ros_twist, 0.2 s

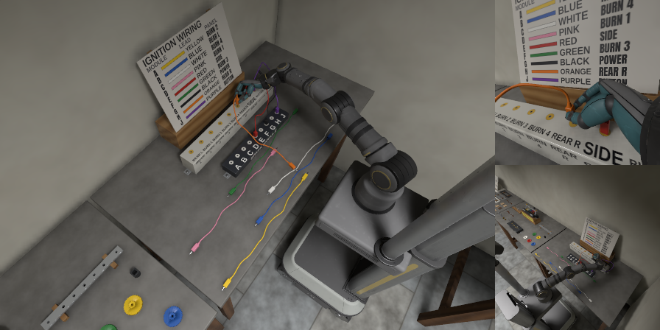R 690 -55 968, 5 81 -58, 100 0 9, 1, tips 15 29 104, 14 48 105, 6 38 52. Base. Camera 149 630 1873, 31 -43 -85, -81 -59 1

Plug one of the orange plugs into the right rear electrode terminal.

twist: {linear: {x: 0.003, y: 0.002, z: -0.027}, angular: {x: 0.00, y: 0.00, z: 0.00}}
gripper: {position: 0.000}
thumb: {thumb_x: 0.000, thumb_y: 0.000, thumb_z: 0.000}
index: {index_x: 0.000, index_y: 0.000, index_z: 0.000}
middle: {middle_x: 0.000, middle_y: 0.000, middle_z: 0.000}
cmd_vel: {linear: {x: 0.000, y: 0.000}, angular: {z: 0.00}}
